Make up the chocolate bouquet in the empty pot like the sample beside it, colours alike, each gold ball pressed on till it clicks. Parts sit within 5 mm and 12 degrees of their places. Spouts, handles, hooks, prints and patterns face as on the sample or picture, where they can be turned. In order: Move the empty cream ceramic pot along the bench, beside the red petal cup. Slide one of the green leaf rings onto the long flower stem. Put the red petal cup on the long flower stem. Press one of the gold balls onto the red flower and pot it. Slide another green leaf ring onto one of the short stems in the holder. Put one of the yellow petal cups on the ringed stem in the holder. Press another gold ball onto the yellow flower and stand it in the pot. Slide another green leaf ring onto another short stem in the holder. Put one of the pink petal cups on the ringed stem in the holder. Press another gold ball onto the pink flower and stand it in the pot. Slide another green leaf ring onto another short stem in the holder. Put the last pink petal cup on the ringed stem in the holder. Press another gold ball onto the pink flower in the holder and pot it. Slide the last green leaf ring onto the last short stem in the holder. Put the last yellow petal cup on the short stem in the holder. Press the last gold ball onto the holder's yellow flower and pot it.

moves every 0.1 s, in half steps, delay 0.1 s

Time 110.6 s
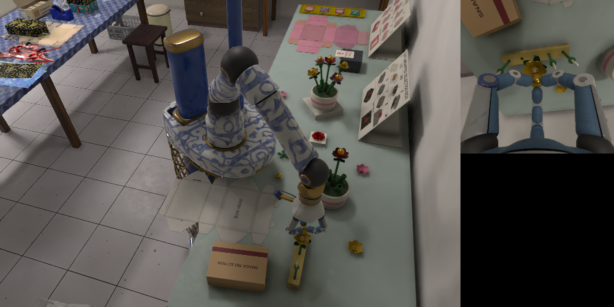C544 R540725398500600500584500554016t500483633i514507633m487507633e497615449

Rt500512492i484491487m516490487
R499500502
Rt500513491i483490486m517490486
Rt500514490i482490485m518489485
R502506501499496502500
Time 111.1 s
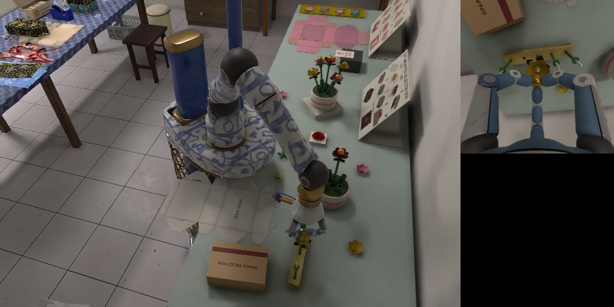C544 R540726398500600500584500554016t500483632i514507633m487507633e497615449

R501518503499492502500i481489483m519488483
R501526503500492500500t500515489i480489483
R500522500
R500518500
R502518501
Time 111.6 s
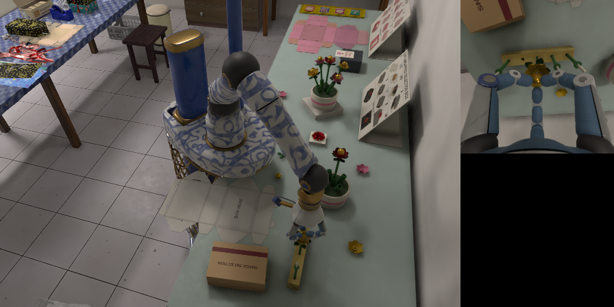C544 R540729398500600499582501558015t500483632i514507633m487507633e498617447

R502518501
R500518500
R500518500
R500524500
R500528500
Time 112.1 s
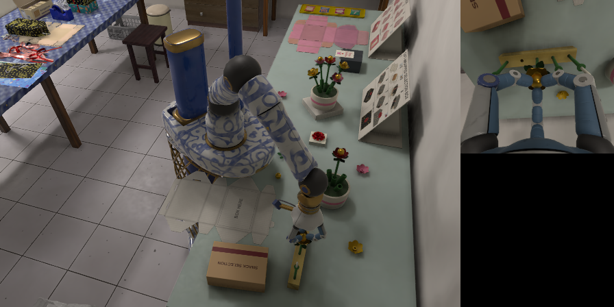C544 R540733398500600499582501558016t500483632i514507632m487508632e499619445

hold
R499520502
R499512502
R500500500
R500488500
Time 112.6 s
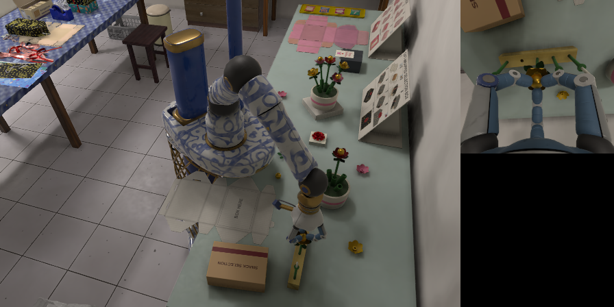C544 R540733398500600499582501558016t500483631i514507632m487508632e499619445

R500474500
R499458502
R500450500m520489482
R500444500
R500446500
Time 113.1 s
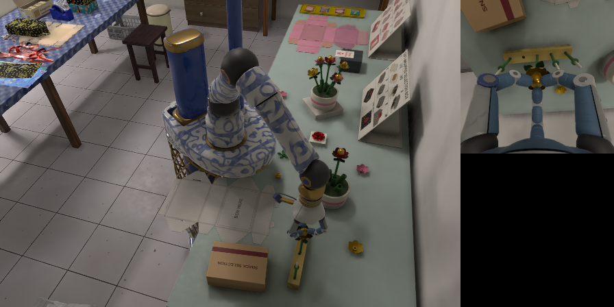C544 R540724398500600499582501558016t500483632i514507632m487507632e497615449

R500458500
R500476500
R500490500
hold
hold
